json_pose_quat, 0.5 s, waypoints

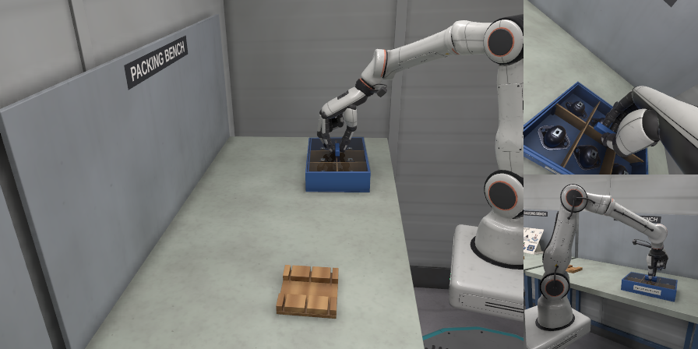R 564 -216 91, 1 1 -100, 96 27 2, 8, tips 21 52 177, 33 81 178, 8 80 178, -14 60 79, -31 59 72. Base. Camera 218 1177 655, 37 -83 -42, -92 -38 -6
{"arm": {"position": [0.564, -0.216, 0.091], "rotation": [0.003, 0.603, 0.798, 0.008], "gripper": 0.008, "thumb": [0.021, 0.052, 0.177], "index": [0.033, 0.081, 0.178], "middle": [0.008, 0.080, 0.178], "ring": [-0.014, 0.060, 0.079], "little": [-0.031, 0.059, 0.072]}, "base": [0.000, 0.000, 0.000]}

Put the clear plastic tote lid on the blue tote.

{"arm": {"position": [0.564, -0.217, 0.097], "rotation": [0.003, 0.604, 0.797, 0.008], "gripper": 0.014, "thumb": [0.021, 0.048, 0.177], "index": [0.033, 0.084, 0.178], "middle": [0.009, 0.084, 0.179], "ring": [-0.014, 0.061, 0.079], "little": [-0.030, 0.059, 0.072]}}
